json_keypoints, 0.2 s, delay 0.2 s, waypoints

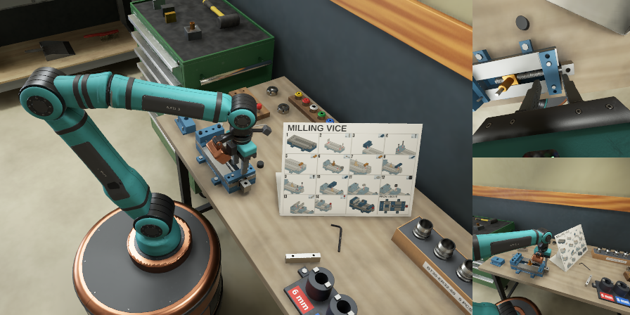R 333 -161 913, -1 1 -100, 3 -100 -1, 42. Camera -142 -941 1842, 36 62 -70, 87 -50 1
{"arm": {"points": [334.8, -162.3, 1033.3, 332.3, -130.4, 913.7, 334.2, -192.0, 913.0]}}

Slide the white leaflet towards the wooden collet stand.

{"arm": {"points": [364.6, -140.2, 1152.1, 333.9, -108.1, 1036.5, 362.6, -162.3, 1030.2]}}
